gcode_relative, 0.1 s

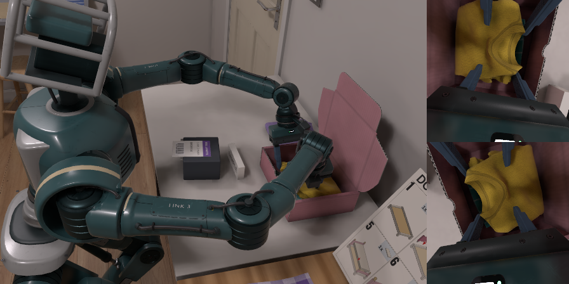R 606 -70 54, 14 31 -94, 99 -5 13, 66. L 610 31 55, 9 -34 -94, -99 6 -12, 66. Base. Camera 154 -796 830, 20 77 -61, 97 -22 3

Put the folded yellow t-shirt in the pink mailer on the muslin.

T1 G91 G1 X-0.6 Y-0.2 Z4.3 A0.0 B0.9 C-0.1 S68.5
T2 G91 G1 X-1.3 Y0.3 Z4.1
